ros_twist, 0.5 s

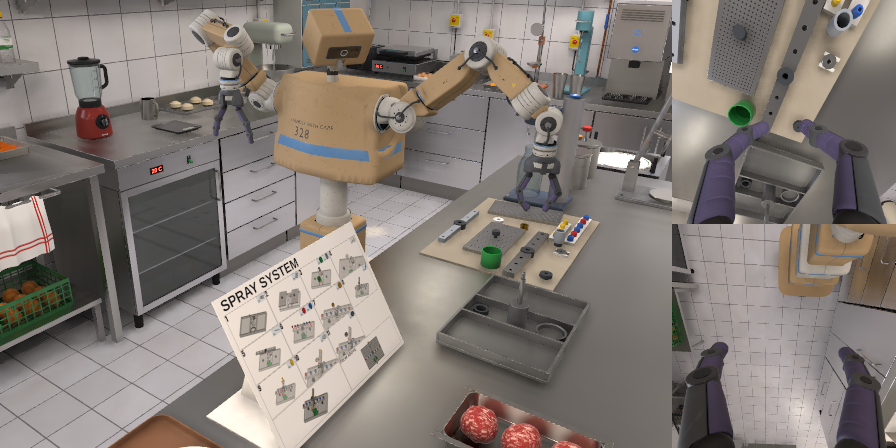R 290 -192 289, 0 0 -100, 0 100 0, 126, tips 0 -74 146, 0 74 147. L 67 711 184, -1 0 -100, -40 92 0, 35, tips 0 26 146, 0 -25 147. Base. Camera 1617 1070 774, -77 -50 -40, -55 83 1

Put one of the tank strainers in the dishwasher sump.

right_twist: {linear: {x: -0.005, y: -0.003, z: 0.001}, angular: {x: 0.00, y: 0.00, z: 0.00}}
right_gripper: {position: 0.126}
right_thumb: {thumb_x: 0.000, thumb_y: 0.000, thumb_z: 0.000}
right_index: {index_x: 0.000, index_y: 0.000, index_z: 0.000}
left_twist: {linear: {x: -0.005, y: -0.001, z: 0.002}, angular: {x: 0.00, y: 0.00, z: 0.00}}
left_gripper: {position: 0.035}
left_thumb: {thumb_x: 0.000, thumb_y: 0.000, thumb_z: 0.000}
left_index: {index_x: 0.000, index_y: 0.000, index_z: 0.000}
cmd_vel: {linear: {x: -0.155, y: -0.087}, angular: {z: -0.007}}
